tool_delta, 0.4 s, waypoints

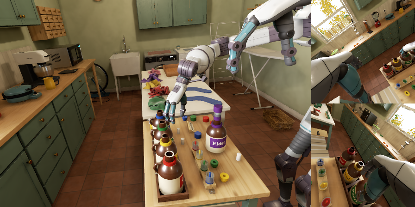R 72 457 806, -1 100 2, -73 0 -69, 60, tips 22 18 153, 34 98 155, 9 98 155. L 250 114 441, 0 100 1, 100 0 6, 119, tips 22 14 152, 30 -130 154, 6 -130 154. Camera 664, -3 42 91, 100 8 0

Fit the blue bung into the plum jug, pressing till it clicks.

R420374543500501500499t500500500i500501500m500500500 L500500500500500500500
